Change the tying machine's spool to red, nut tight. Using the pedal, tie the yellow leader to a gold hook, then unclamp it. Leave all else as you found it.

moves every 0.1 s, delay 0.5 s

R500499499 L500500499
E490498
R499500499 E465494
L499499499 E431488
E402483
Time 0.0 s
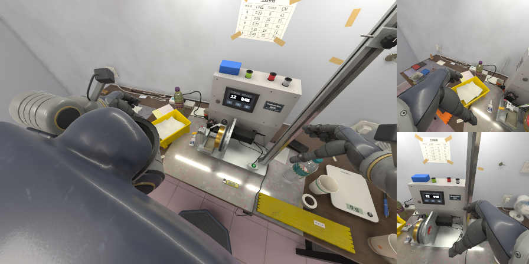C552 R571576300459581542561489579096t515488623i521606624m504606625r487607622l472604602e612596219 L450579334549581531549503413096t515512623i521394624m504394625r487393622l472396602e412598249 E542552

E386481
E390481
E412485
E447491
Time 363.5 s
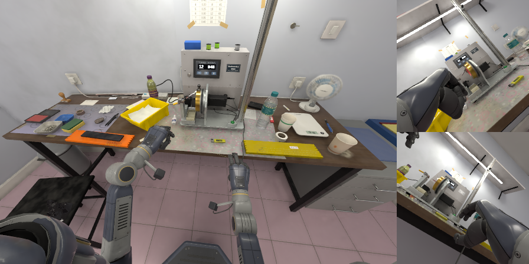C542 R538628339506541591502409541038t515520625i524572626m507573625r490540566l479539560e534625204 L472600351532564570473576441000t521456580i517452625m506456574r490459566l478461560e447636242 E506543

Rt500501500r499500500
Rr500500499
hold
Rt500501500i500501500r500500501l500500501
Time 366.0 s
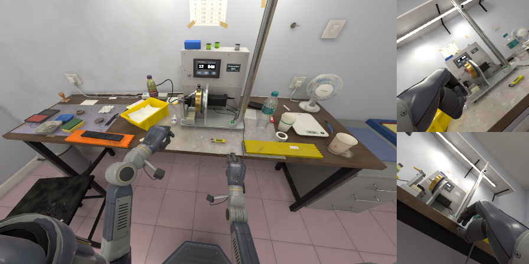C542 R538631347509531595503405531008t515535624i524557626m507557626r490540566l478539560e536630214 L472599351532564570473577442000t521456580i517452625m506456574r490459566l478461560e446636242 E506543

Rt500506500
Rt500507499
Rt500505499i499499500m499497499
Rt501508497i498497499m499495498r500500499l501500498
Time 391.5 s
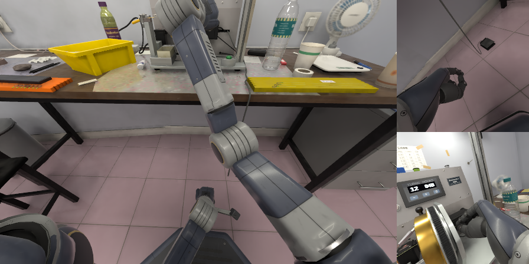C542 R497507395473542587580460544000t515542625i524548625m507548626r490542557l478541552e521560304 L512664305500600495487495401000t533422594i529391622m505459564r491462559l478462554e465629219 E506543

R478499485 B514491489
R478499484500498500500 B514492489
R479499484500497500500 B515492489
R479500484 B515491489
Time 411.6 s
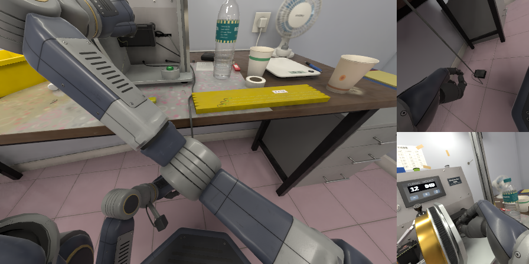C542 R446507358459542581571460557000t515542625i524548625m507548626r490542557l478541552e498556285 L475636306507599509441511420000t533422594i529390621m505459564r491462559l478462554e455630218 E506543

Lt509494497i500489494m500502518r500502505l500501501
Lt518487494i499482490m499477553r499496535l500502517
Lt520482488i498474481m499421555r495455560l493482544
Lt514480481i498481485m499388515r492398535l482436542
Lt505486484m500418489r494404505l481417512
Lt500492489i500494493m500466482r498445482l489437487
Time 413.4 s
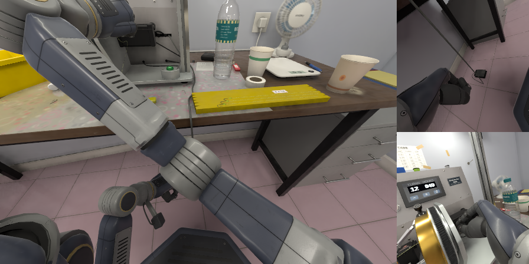C542 R446507358459542581571460557000t515542625i524548625m507548626r490542557l478541552e498556285 L475635306507599509440511421000t532444585i517447626m506456581r490459577l475459577e455631220 E506543

R507500503500501500500 Li500502499 B496502504
R509500505 Li500501500 B495503505
R511499506500501500500 B494504506
R512499508500502500500 B493505507
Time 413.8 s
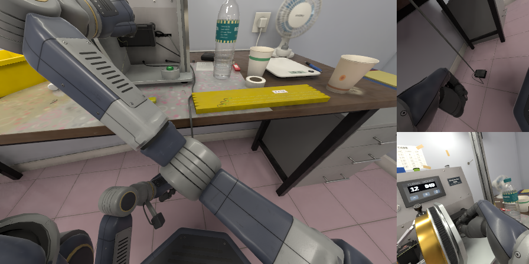C542 R446507358459542581571460557000t515542625i524548625m507548626r490542557l478541552e498556285 L475635306507599509440511421000t523455582i517451625m506457574r490460566l478461561e455631220 E506543

R514499509 B492505508
R516499510501502500500 B491506509
R519499511500502500500 B491506510
R520499512500502500500 B490507510
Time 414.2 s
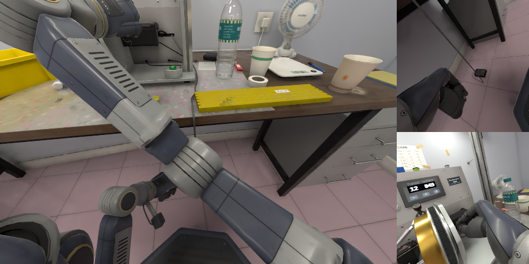C542 R449507360459542581572460557000t515542625i524548625m507548626r490542557l478541552e499557287 L475635306507599509440511421000t521456580i517453624m506456575r490460566l478461560e455631220 E506543

R521499513500503500500 B489508511
R521499513500503500500 B488508512
R522499513500503500500e512502510 B487508513
R525500514500503500500e514504511 B487509513
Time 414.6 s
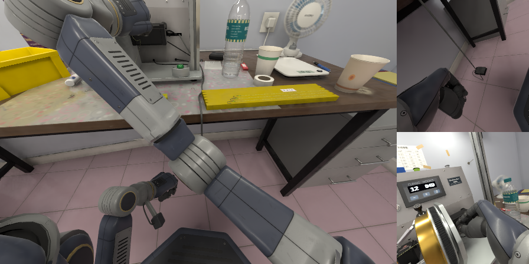C542 R455507364462542582573460555000t515542625i524548625m507548626r490542557l478541552e501558289 L475635306507599509440511421000t521456580i517452625m506456575r490460566l478461560e455631220 E506543

R526499514501503500500e512504510 B487509513
R525499514e512504510 B486509514
R526499513500502500500 B486509514
R526498513500503500500 B486509514
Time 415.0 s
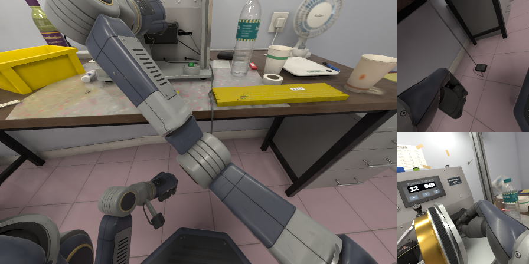C542 R464507371465542583575460552000t515542625i524548625m507548626r490542557l478541552e504559293 L475635306507599509440511421000t521456580i517452625m506456575r490460566l478461560e455631220 E506543

R526500514500504500500 B486509513
R526500513500503500500 B487509513
R525499512500503500500 B487509513
R525499512500503501500 B487508513
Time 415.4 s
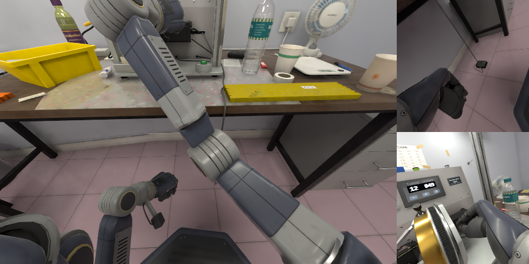C542 R475507377468542585577459549000t515542625i524548625m507548626r490542557l478541552e510560297 L475635306507599509440511421000t521456580i517452625m506456575r490460566l478461560e455631220 E506543

R524499510501503500500 B488508513
R523499509501502500500 B489508512
R521500510500502500500e512501506 B489507511
R520499508500502500500e512500506 B489507510
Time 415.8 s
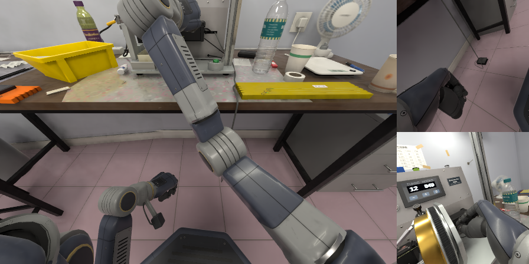C542 R486507384472542586579459546000t515542625i524548625m507548626r490542557l478541552e515561301 L475635306507599509440511421000t521456580i517452625m506456575r490460566l478461560e455631220 E506543

R519499507500502500500 B490506509
R516499506500502500500 B492506508
R516499506 B493505508
R513500505500501500500 B494504507
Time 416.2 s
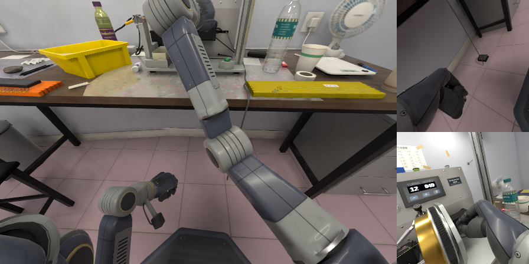C542 R496507389475542587581459543000t515542625i524548625m507548626r490542557l478541552e519562303 L475635306507599509440511421000t521456580i517452625m506456575r490460566l478461560e455631220 E506543

R510499503 B495503505
R509499502501501500500 B496503504
R507499502 B497502503
R504499501500501501500 B498501502
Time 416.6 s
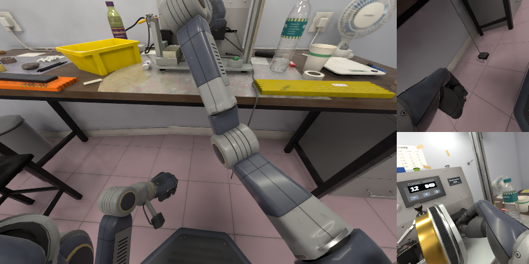C542 R504506393478542588582459540000t515542625i524548625m507548626r490542557l478541552e523562305 L475635306507599509440511421000t521456580i517452625m506456575r490460566l478461560e455631221 E506543

R502499499
R501500498500500500500
R500500499
hold
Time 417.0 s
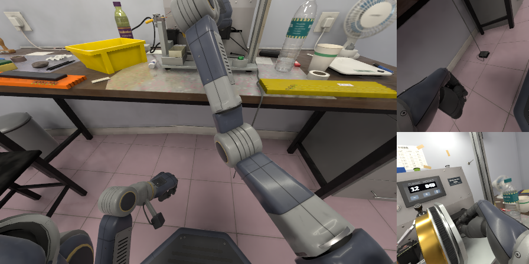C542 R509506395479542588583459539000t515542625i524548625m507548626r490542557l478541552e525562306 L475635306507599509440511421000t521456580i517452625m506456575r490460566l478461560e455631220 E506543

hold
hold
hold
hold
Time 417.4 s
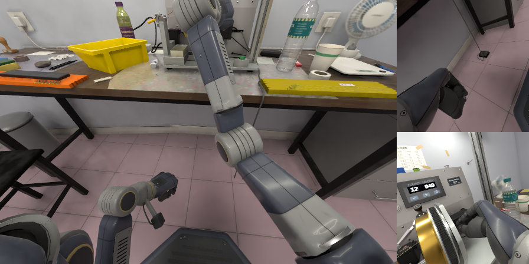C542 R510506395479542588583460538000t515542625i524548625m507548626r490542557l478541552e525562306 L475635306507599509440511421000t521456580i517452625m506456575r490460566l478461560e455631220 E506543

L500499500
R501500499 L500497500
Re501501500 L500496499e500496500
Re501500500 L501495499e500492498
Re501500500 L501493499e500492499
Re501500500 L500492499e500492500
Re501500500 L500490500e500491500
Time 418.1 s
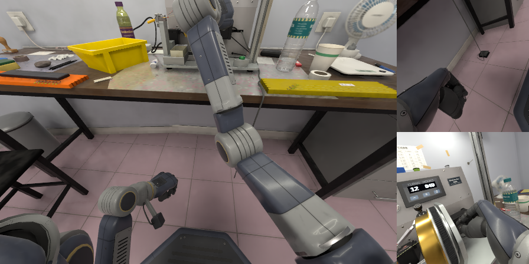C542 R510506396479542588583460539000t515542625i524548625m507548626r490542557l478541552e525562306 L475635306507599509440511421000t521456580i517452625m506456575r490460566l478461560e455632221 E506543

Re501500500 L500489500e500489501
Re502500499 L500488500e500488500
Re502499499 L500487499e500487500
R500500499e502499499 L500486499e500486500
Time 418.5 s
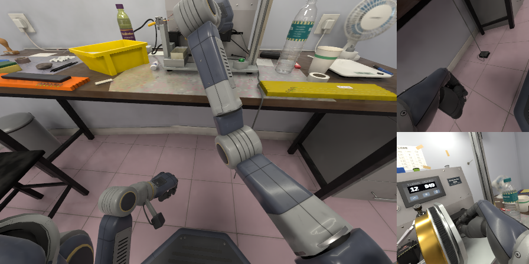C542 R510509396479542588583460539000t515542625i524548625m507548626r490542557l478541552e526565306 L475635306507599509440511421000t521456580i517452625m506456575r490460566l478461560e455631220 E506543

Re502499499 L500485500e500485500
Re502498498 L500483500e500483501
Re503498498 L501482499e500482500
Re503498498 L501481499e500482500
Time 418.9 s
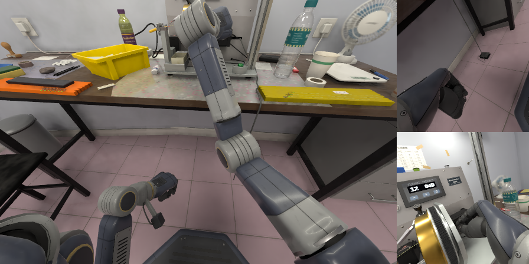C542 R510514396479542588583460538000t515542625i524548625m507548626r490542557l478541552e526569306 L475635306507599509440511421000t521456580i517452625m506456575r490460566l478461560e455631221 E506543

Re503497497 L500481500e500481500
Re503497496 L500480500e500480501
Re504497496 L500479499e500480501
Re504496496 L500478499e500481501
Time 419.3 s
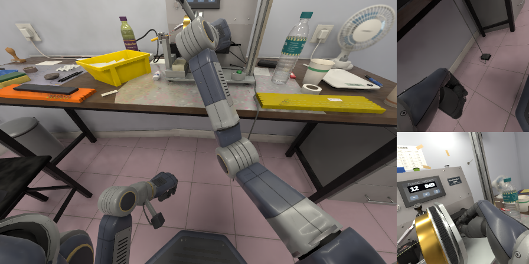C542 R510520396479542588583460539000t515542625i524548625m507548626r490542557l478541552e527575305 L474635306507599509440511421000t521456580i517452625m506456575r490460566l478461560e455631220 E506543

Re504496495 L500478500e499481502
Re504495495 L501478500e499481503
Re504495495 L501477499e499481503
Re503495494 L500477499e499481503
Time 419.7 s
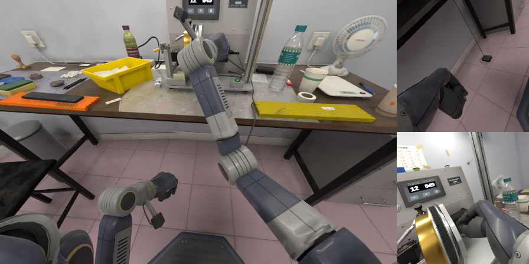C542 R510529396479542588583460539000t515542625i524548625m507548626r490542557l478541552e528582304 L475635306507599509440511421000t521456580i517452625m506456575r490460566l478461560e455631220 E506543

Re503494494 L500478499e500481502
Re504494494 L500479500e500481502
Re505494494 L500480500e500480501
Re504493494 L501480499e500480500
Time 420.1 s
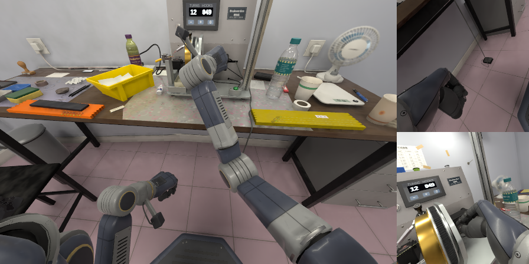C542 R510538396479542589583460538000t515542625i524548625m507548626r490542557l478541552e530589302 L475634306507599509440511421000t521456580i517452625m506456575r490460566l478461560e455632221 E506543

Re504493494 L501479499e500480501
Re504492493 L500479499e500480501
Re504492493 L500479500e500480501
Re505492493 L500480499e500480500
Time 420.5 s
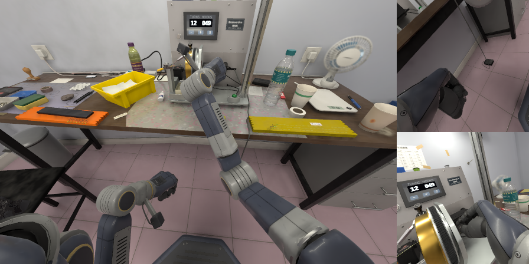C542 R510547396479542588583460538000t515542625i524548625m507548626r490542557l478541552e531596299 L474634306507599509440511421000t521456580i517452625m506456575r490460566l478461560e454632222 E506543

Re504491493 L500480499e500480500
Re504491493 L501480499e499480500
Re504490493 L500479500e499480501
Re504490493 L500480500e500479500
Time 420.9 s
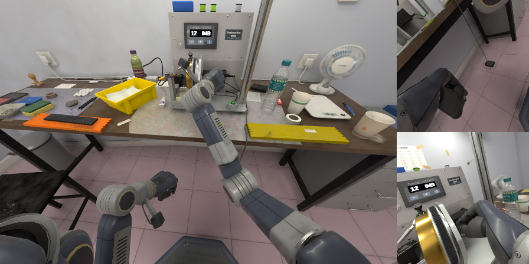C542 R510556396479542588583460539000t515542625i524548625m507548626r490542557l478541552e533601296 L475633306507599509440511421000t521456580i517452625m506456575r490460566l478461560e454632222 E506543

Re504489493 L500481499e501479499
Re504489493 L500482499e501479498
Re504489493 L501482499e500479497
Re504488493 L501483499e501479497
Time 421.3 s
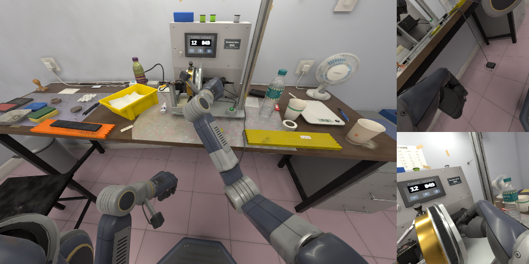C542 R510565396479542588583460538000t515542625i524548625m507548626r490542557l478541552e535606293 L475634306507599509440511421000t521456580i517452625m506456575r490460566l478461560e454632222 E506543

Re503489494 L500485499e501482498
Re503491495 L500486499e500485500
Re502492496 L500487499e499488501
Re502493496 L500487500e499489501
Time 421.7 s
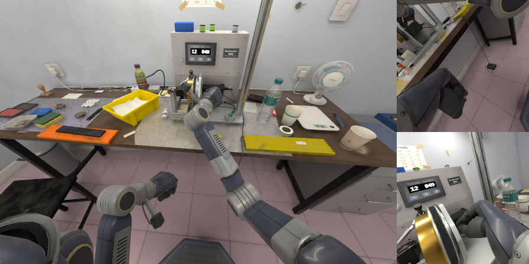C542 R510575396479542589583460538000t515542625i524548625m507548626r490542557l478541552e537611289 L474634306507599509440511421000t521456580i517452625m506456575r490460566l478461560e455631221 E506543

R500498499e502493497 L500489500e500490501
Re502494498 L501490499e500491501
L501492499e500493501
L500493499e500495501
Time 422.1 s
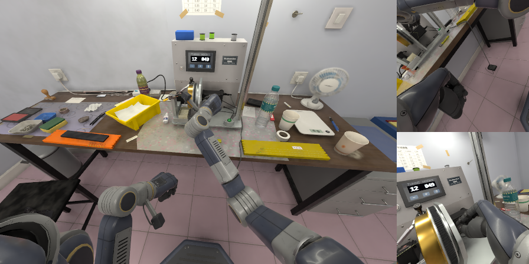C542 R510582396479542589583460538000t515542625i524548625m507548626r490542557l478541552e538614287 L475635306507599509440511421000t521456580i517452625m506456575r490460566l478461560e455631220 E506543

L500495499e500496501
L500496499e500497501
Le500498501
hold
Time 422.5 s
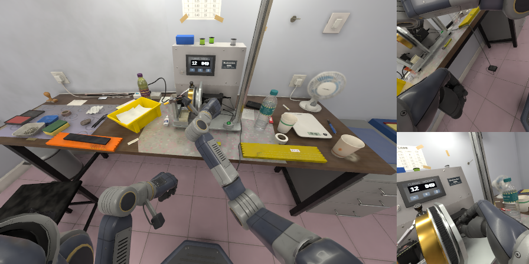C542 R510586396479542588583460538000t515542625i524548625m507548626r490542557l478541552e539616286 L475635306507599509440511421000t521456580i517452625m506456575r490460566l478461560e455631220 E506543

hold
L494485505503499498500
L488470511505499497500
L484462515506499496500
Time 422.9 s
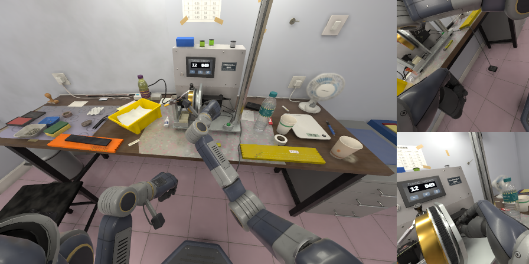C542 R510588396479542588583460538000t515542625i524548625m507548626r490542557l478541552e540616285 L475635306507599509440511421000t521456580i517452625m506456575r490460566l478461560e455631220 E506543

L482459517507498495500
L481457518508498495500
L482457521508499495500
L483461526508499494500
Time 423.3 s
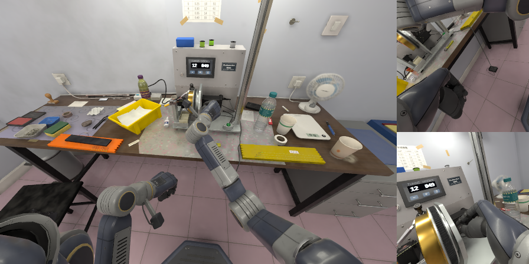C542 R510588396479542588583460538000t515542625i524548625m507548626r490542557l478541552e540616285 L473631308508599512441515420000t521456580i517452625m506456575r490460566l478461560e454633227 E506543

L485465531508498494500
L488470536509498494500
L492474540509498494500
L495480544509498494500
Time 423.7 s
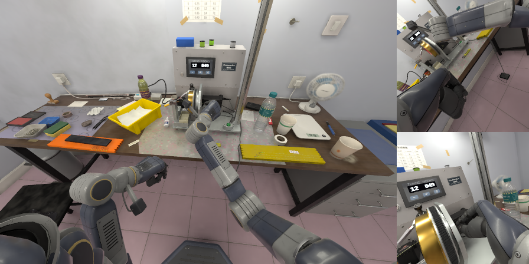C542 R510588396479542588583460538000t515542625i524548625m507548626r490542557l478541552e540616285 L466615315514597522444526421000t521456580i517452625m506456575r490460566l478461560e450636244 E506543

L496485547509498495500
L497488548509498495500
L498488547509498495500
L498489547508497495500
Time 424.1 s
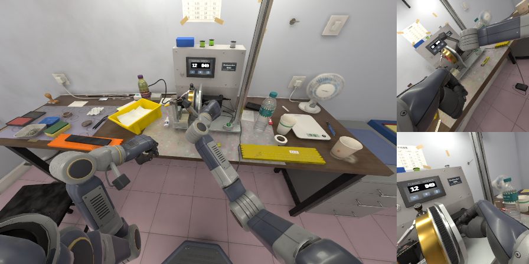C542 R510588395479542588583460538000t515542625i524548625m507548626r490542557l478541552e540616285 L459600329522591534449540424000t521456580i517452625m506456575r490460566l478461560e442633265 E506543

L498489548508497495500
L498489548509498495500
L498490547509498495500
L500493543507498496500
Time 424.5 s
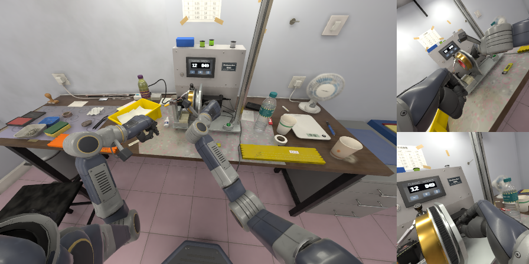C542 R510588395479542588583460538000t515542625i524548625m507548626r490542557l478541552e540616285 L457592350528584546454554429000t521456580i517452625m506456575r490460566l478461560e440629275 E506543

L502496536504498498500
L503498525
L503500516
R501499498 L502500511501500500500
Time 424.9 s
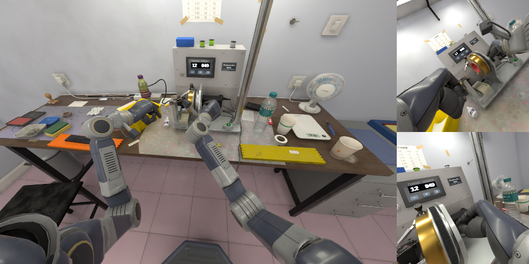C542 R510588395479542588583460538000t515542625i524548625m507548626r490542557l478541552e540616285 L456587372533576556461565435000t521456580i517452625m506456575r490460566l478461560e439625283 E506543

L502500509
L502500505
hold
hold
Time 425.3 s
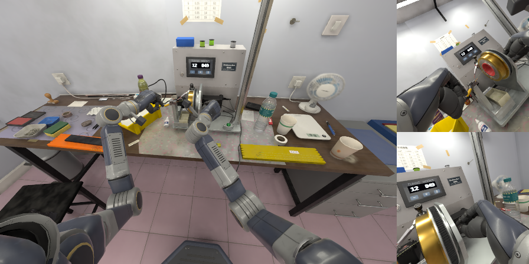C543 R510588395479542588583460538000t515542625i524548625m507548626r490542557l478541552e540616285 L456584389535571561465570438000t521456580i517452625m506456575r490460566l478461560e439620290 E506543

hold
hold
hold
L501499498
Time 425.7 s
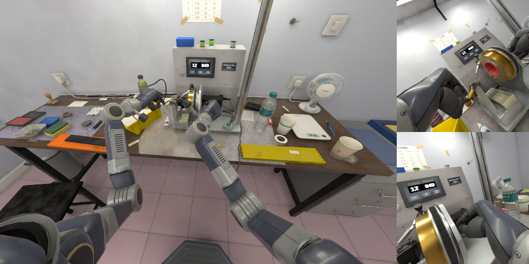C543 R510588395479542588583460538000t515542625i524548625m507548626r490542557l478541552e540617285 L456584393535571561465571439000t521456580i517452625m506456575r490460566l478461560e439619292 E506543

hold
R501499499
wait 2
L502504498
L504509498
L507510498
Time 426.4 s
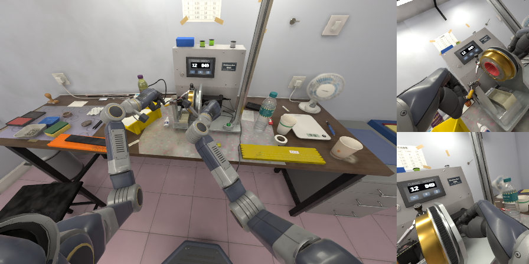C542 R510588395479542588583460538000t515542625i524548625m507548626r490542557l478541552e540617285 L456584393535571561465571439000t521456580i517452625m506456575r490460566l478461560e439619292 E506543

L509510498
L512512498
L512511497
L505507493i500503499
L500504489i501503499
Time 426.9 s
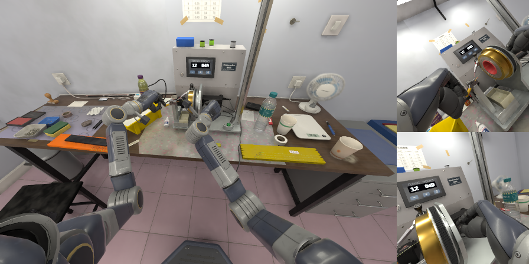C542 R510588395479542588583460538000t515542625i524548625m507548626r490542557l478541552e540617285 L457586393535570562465571439000t521456580i517452625m506456575r490460566l478461560e440620291 E506543

L497502487501499500500i500502499
L497503486502497499500i500499500
L499503486502497499500
L501503487503497499500i500501500
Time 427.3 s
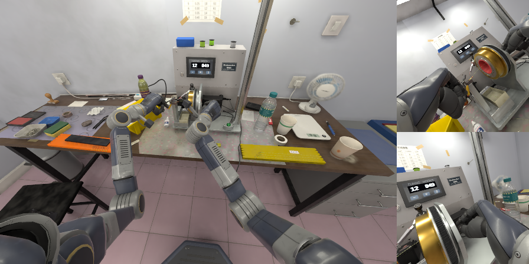C542 R510588395479542588583460538000t515542625i524548625m507548626r490542557l478541552e540617285 L460590391535570562465571439000t521456580i517450625m506456575r490460566l478461560e442622288 E506543

L500504487503497499500
L500504486502498499500i500501500
L500503486502498499500i500499500
L500503488502497499500
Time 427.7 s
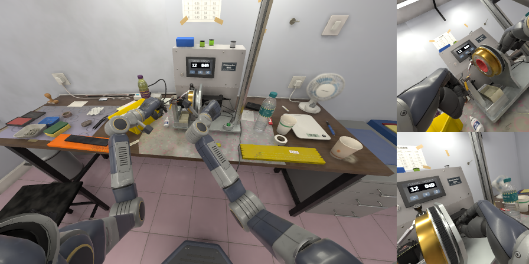C542 R510588395479542588583460538000t515542625i524548625m507548626r490542557l478541552e540617285 L459592386534569564467572439000t521456580i517453624m506456575r490460566l478461560e442625283 E506543

L500502492502498499500
hold
Li500498501
hold
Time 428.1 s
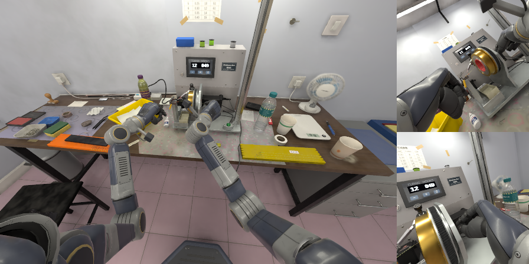C542 R510588395479542588583460538000t515542625i524548625m507548626r490542557l478541552e540617285 L458594381533566567471575441000t521456580i517453624m506456575r490460566l478461560e444629276 E506543

R501499499 L501499497
R504498498 L499499485499499501500
R508497497 L496500471498499501500
R511497497 L495500462497499501500
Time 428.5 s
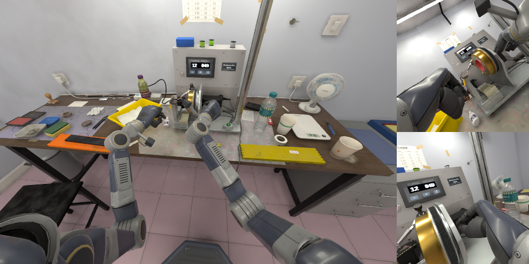C542 R510588395479542588583460538000t515542625i524548625m507548626r490542557l478541552e540617285 L458594378532564570473577442000t521456580i518454624m506456575r490460566l478461560e445631271 E506543

R512497497 L495500459497498501500
R514497497 L494500458496498501500
R516496496 L494500458496498501500
R517496496 L494500458497498502500
